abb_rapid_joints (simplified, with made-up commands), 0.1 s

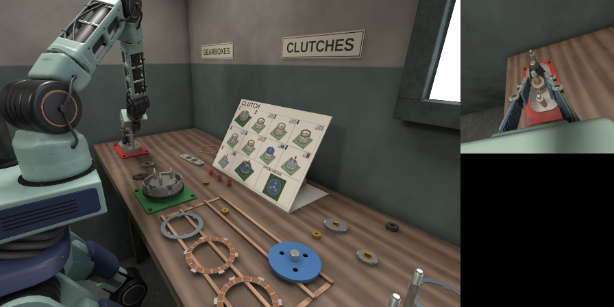R joints -34 44 20 114 124 27 14, 301 565 98, -1 80 -61, 100 1 -1, 36. Torso joints 353. Base. Camera 64 -641 417, 52 78 -35, 83 -56 0
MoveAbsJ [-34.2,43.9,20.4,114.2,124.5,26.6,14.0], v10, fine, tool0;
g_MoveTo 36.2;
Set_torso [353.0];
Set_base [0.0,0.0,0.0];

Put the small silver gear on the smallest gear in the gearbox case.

MoveAbsJ [-34.6,44.4,19.9,114.1,125.1,26.9,13.4], v40, fine, tool0;
g_MoveTo 27.5;
Set_base [0.0,-0.1,0.0];
